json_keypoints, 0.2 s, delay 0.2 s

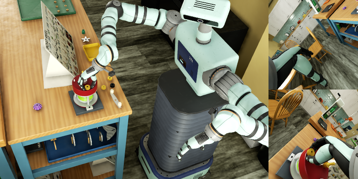R 582 -73 156, -1 0 -100, 99 -14 -1, 22, tips 14 25 104, 21 60 105, 6 59 105. L 356 448 249, 0 0 -100, -100 0 0, 81, tips 13 10 103, 18 -89 104, 3 -90 105. Base. Camera 841 877 1188, -32 -61 -73, -92 39 8
{"right": {"points": [583.6, -73.1, 276.1, 561.5, -70.0, 156.3, 603.5, -75.8, 155.9], "thumb": [13.7, 24.7, 103.9], "index": [20.5, 60.1, 105.0], "middle": [5.6, 59.3, 105.0]}, "left": {"points": [356.2, 447.9, 368.7, 305.7, 447.6, 248.8, 406.3, 447.7, 248.6], "thumb": [12.7, 10.3, 103.3], "index": [17.8, -89.0, 104.3], "middle": [3.4, -89.5, 105.3]}, "base": [0.0, 0.0, 0.000]}

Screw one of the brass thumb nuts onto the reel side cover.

{"right": {"points": [583.9, -74.7, 276.5, 568.8, -90.1, 156.6, 596.9, -59.9, 156.3], "thumb": [13.6, 24.8, 103.8], "index": [20.4, 59.5, 104.9], "middle": [5.6, 58.3, 104.9]}, "left": {"points": [356.1, 448.1, 368.6, 305.6, 447.9, 248.7, 406.2, 448.0, 248.5]}, "base": [0.0, 0.1, 0.000]}
